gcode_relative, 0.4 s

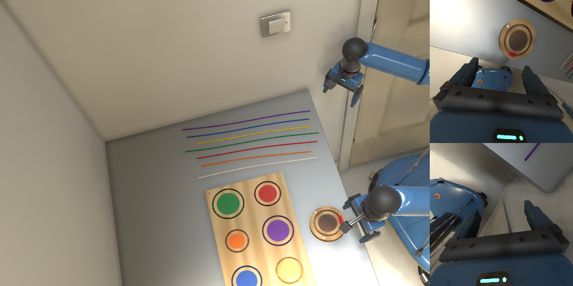R 325 -376 838, 17 2 -99, 49 -87 6, 94. L 525 52 904, 15 -16 -98, -6 -99 15, 94. Camera 894 424 2384, -7 -48 -88, -90 40 -15

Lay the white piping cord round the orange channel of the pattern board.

T1 G91 G1 X-0.9 Y-0.2 Z-2.5
T2 G91 G1 X0.2 Y0.6 Z-2.5
